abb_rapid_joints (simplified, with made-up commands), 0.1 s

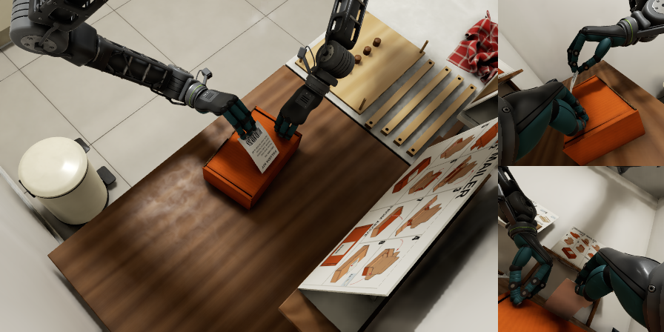R joints -38 37 -53 94 40 70 -36, 149 -114 161, 82 30 -50, 47 16 87, 0, tips 16 43 123, 21 54 125, 5 55 125, -12 49 122. L joints -28 27 -41 109 -136 29 131, 158 -15 87, 0 -28 -96, -37 89 -26, 0, tips 14 -43 122, 22 -51 126, 4 -50 124, -12 -51 121. Torso joints 590. Base. Camera 580 -443 1079, -34 27 -90, 53 84 5
T_ROB_R: MoveAbsJ [-38.3,36.8,-52.5,93.9,40.0,70.1,-36.5], v10, fine, tool0;
T_ROB_R: g_MoveTo 0.0;
T_ROB_R: Set_thumb [15.7,43.2,122.7];
T_ROB_R: Set_index [21.5,54.1,125.0];
T_ROB_R: Set_middle [4.5,55.1,125.4];
T_ROB_R: Set_ring [-12.4,49.2,121.9];
T_ROB_L: MoveAbsJ [-28.2,27.3,-41.5,109.1,-135.9,28.6,130.7], v10, fine, tool0;
T_ROB_L: g_MoveTo 0.0;
T_ROB_L: Set_thumb [13.6,-43.2,122.1];
T_ROB_L: Set_index [22.5,-50.9,125.5];
T_ROB_L: Set_middle [3.7,-49.8,124.0];
T_ROB_L: Set_ring [-12.4,-50.9,121.5];
Set_torso [590.4];
Set_base [0.0,0.0,0.0];

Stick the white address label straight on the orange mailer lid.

T_ROB_R: MoveAbsJ [-38.1,36.7,-52.6,93.7,39.9,70.2,-36.3], v10, fine, tool0;
T_ROB_R: Set_thumb [14.6,51.0,119.8];
T_ROB_R: Set_index [20.9,48.4,123.0];
T_ROB_R: Set_middle [3.9,53.0,123.8];
T_ROB_R: Set_ring [-12.4,49.0,121.9];
T_ROB_L: MoveAbsJ [-28.1,27.3,-41.6,108.6,-135.7,28.6,130.7], v30, fine, tool0;
T_ROB_L: Set_thumb [13.5,-43.7,121.7];
T_ROB_L: Set_index [22.3,-49.6,124.8];
T_ROB_L: Set_middle [3.9,-49.3,124.5];
T_ROB_L: Set_ring [-12.4,-50.6,121.4];
